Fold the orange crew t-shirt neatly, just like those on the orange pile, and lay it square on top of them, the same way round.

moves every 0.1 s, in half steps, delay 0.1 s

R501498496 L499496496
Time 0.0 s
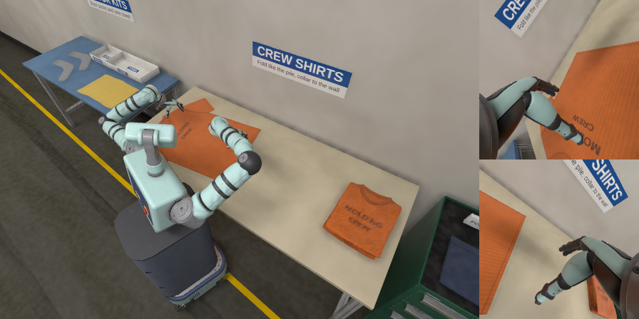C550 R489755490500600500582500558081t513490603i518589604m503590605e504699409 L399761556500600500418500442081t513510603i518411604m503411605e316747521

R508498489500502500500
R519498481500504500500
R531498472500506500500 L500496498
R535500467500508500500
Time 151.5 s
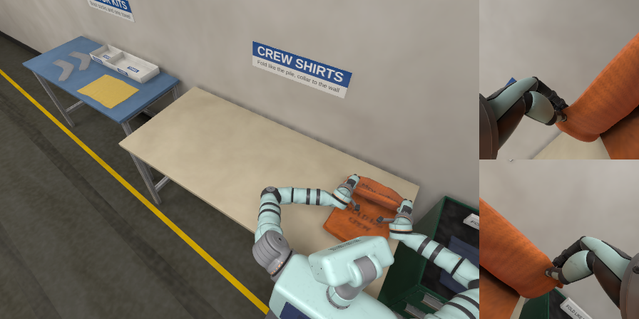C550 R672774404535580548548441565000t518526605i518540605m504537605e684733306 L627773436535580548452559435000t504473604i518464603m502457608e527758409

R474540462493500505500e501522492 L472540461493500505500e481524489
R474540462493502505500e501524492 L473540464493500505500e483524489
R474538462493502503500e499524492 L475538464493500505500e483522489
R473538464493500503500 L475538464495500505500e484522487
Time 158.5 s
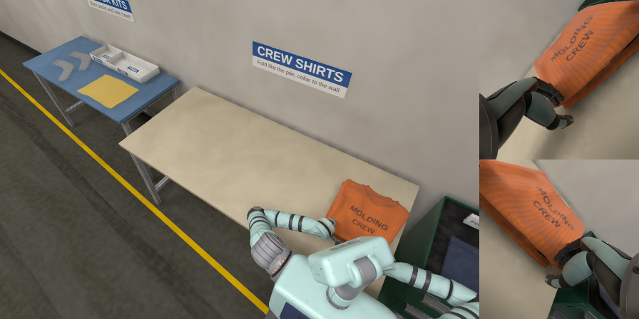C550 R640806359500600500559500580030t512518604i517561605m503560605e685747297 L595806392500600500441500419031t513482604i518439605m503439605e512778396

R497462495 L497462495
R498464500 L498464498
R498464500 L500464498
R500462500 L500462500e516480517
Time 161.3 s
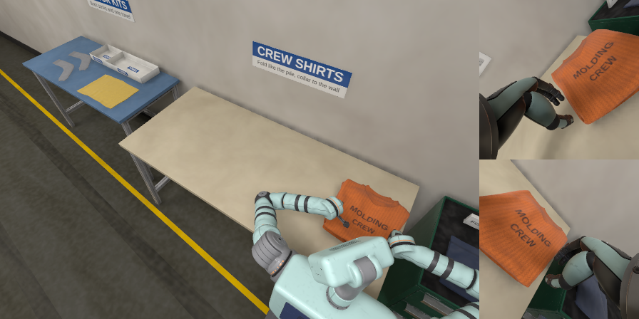C550 R647777365500600500560500580030t512518604i517561605m503560605e689728295 L598777401500600500441500419031t513482604i518439605m503439605e521763407

R546470529 L513470550e510490503
R548468532 L514468555e512488504
R552466532 L515466559502500500500e515486506
R555464535 L515464563e519484507
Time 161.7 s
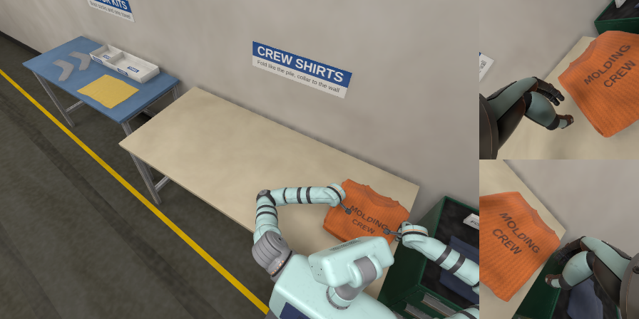C550 R657771372499600500559501580030t512518604i517561605m503560605e689726293 L602771412500600499441499419031t513482604i518439605m503439605e522761408

R557464535 L515464563e521484505
R557464537 L516464565
R559464537500498498500 L518462566
R559462535 L516462565
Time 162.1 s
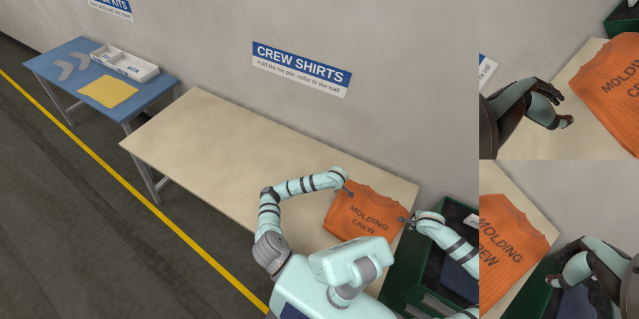C550 R671764380499600500559501580030t512518604i517561605m503560605e689724293 L606764427500600499441499419031t513482604i518439605m503439605e527756409

R557462535 L516464565
R553464534 L515464563
R551466534 L515464559
R550468532 L514466557
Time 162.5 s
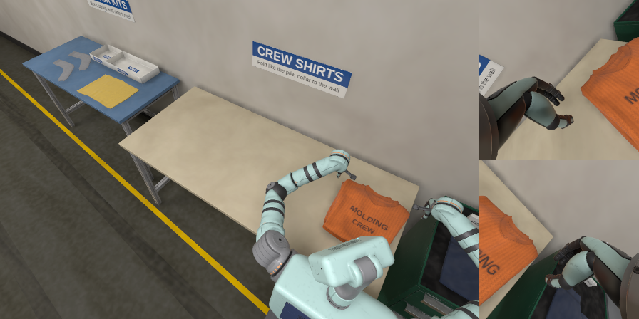C550 R684756388500600499559501581030t512518604i517561605m503560605e688722297 L610756442500600499441499419031t513482604i518439605m503439605e533750411

R546470529 L512468552
R538472526 L511472546
R535474522 L510474540
R531478519 L509476534502498500500
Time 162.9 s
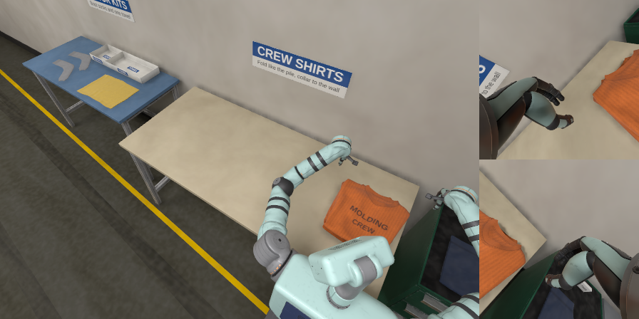C550 R695750395499600499559501581030t512518604i517561605m503560605e685721303 L613750455500600499441499419031t513482604i518439605m503439605e539743412

R526480516 L508480529
R519484511 L505486521
R513488508 L502488512
R506492503 L499490506
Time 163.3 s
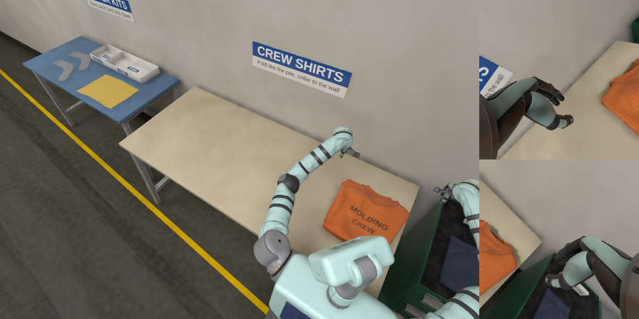C550 R701747399500600499559501581030t512518604i517561605m503560605e683719308 L615747462499600499441499419031t513482604i518439605m503439605e544737411

hold
L498498498
L498498498
B500499500
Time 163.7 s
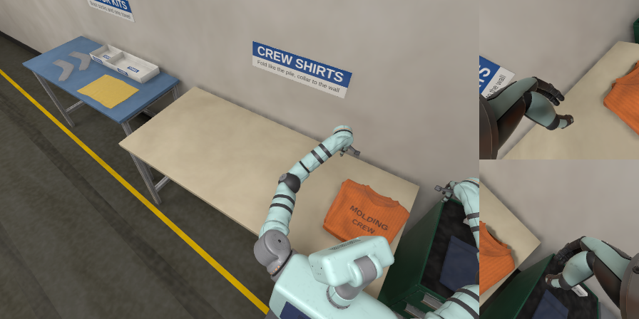C550 R702746400500600500559500581030t512518604i517561605m503560605e682719309 L615746463500600500441500419031t513482604i518439605m503439605e545736411

B500491500
B499476500
R507498491 B498462500
B498454500
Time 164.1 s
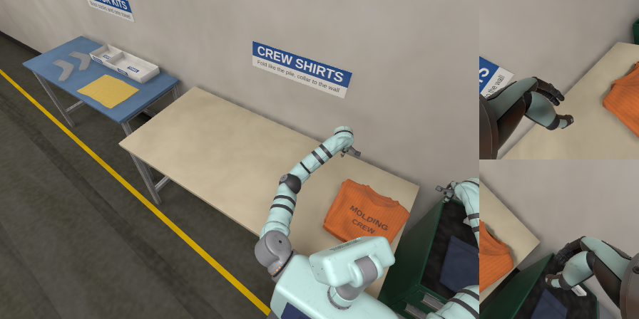C550 R704746399501600499559500581030t512518604i517561605m503560605e686719305 L617747462500600499442500419031t513482604i518439605m503439605e549736408

B498451500
B498455500
B498466500
B499482500
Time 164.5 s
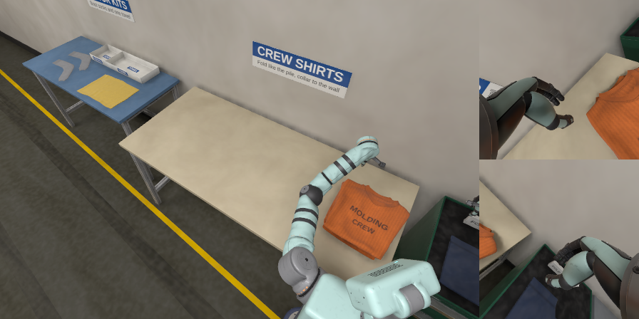C550 R724746383499600500559500581030t512518604i517561605m503560605e703719293 L637745446499600500441500419031t513482604i518439605m503439605e565736395

hold
hold
hold
hold
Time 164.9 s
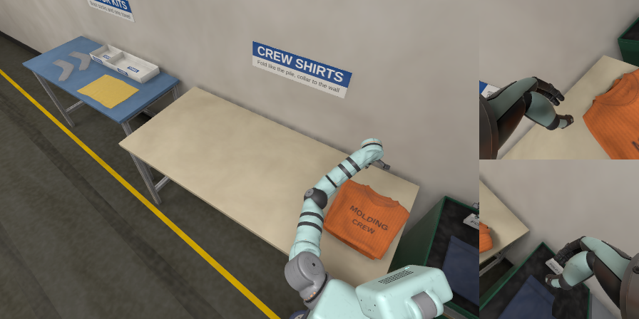C550 R725746382500600500559500581030t512518604i517561605m503560605e706719291 L638746445500600500442500419031t513482604i518439605m503439605e568736393

hold
hold
hold
hold
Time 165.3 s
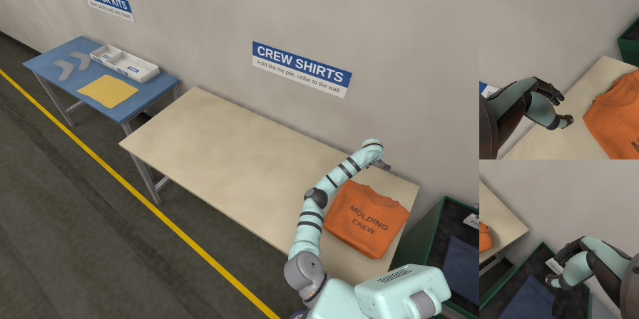C550 R727746381500600500559500581030t512518604i517561605m503560605e706719290 L640746444499600500441500419031t513482604i518439605m503439605e568736393

hold
hold
R501502496 L499502496
R501514496e501524508 L501512496e506518501
